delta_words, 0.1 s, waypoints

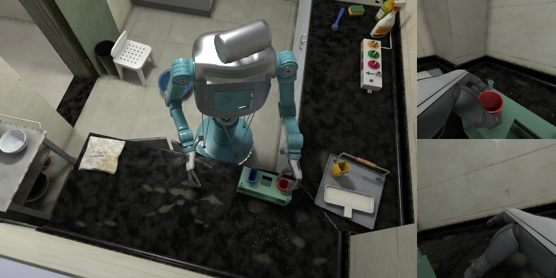R -33 1314 391, 71 47 -53, -48 -23 -85, 96, tips 15 -12 123, 21 106 124, 4 106 125. L 353 1309 346, -52 71 -47, -67 0 74, 50, tips 16 -12 125, 21 -77 125, 4 -77 125. Base. Camera 1449, -1 91 41, 100 1 0

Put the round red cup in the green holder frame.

L up 14 tipaway 0 open 2t500501500i500498500m500498500 B500501500
